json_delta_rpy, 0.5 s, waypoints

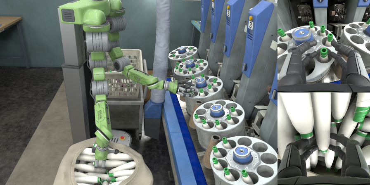R 142 -454 570, -18 14 -97, 20 -97 -17, 33, tips 18 -26 145, 18 23 144, -18 20 144, -18 -22 145. L 630 -20 867, 100 1 -8, 1 -100 -7, 36, tips 18 26 147, 18 -26 147, -18 -26 147, -18 26 147. Base. Camera 464 -1323 1566, -12 86 -50, 99 15 3

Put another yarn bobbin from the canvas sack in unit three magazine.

{"right": {"position": {"x": -0.2, "y": -0.1, "z": -1.3}, "grip": 0.30, "thumb": {"thumb_x": 0.0, "thumb_y": -2.7, "thumb_z": 0.0}, "index": {"index_x": 0.0, "index_y": 1.8, "index_z": 0.1}, "middle": {"middle_x": 0.0, "middle_y": 1.7, "middle_z": 0.2}, "ring": {"ring_x": 0.0, "ring_y": -2.7, "ring_z": 0.4}}, "left": {"position": {"x": 0.0, "y": -0.3, "z": 0.0}, "grip": 0.29, "index": {"index_x": 0.0, "index_y": 0.0, "index_z": -0.1}, "middle": {"middle_x": 0.0, "middle_y": 0.1, "middle_z": 0.1}, "ring": {"ring_x": 0.0, "ring_y": -0.3, "ring_z": 0.2}}, "base": {"forward": 0.0, "left": -0.1, "turn_left": 0.0}}
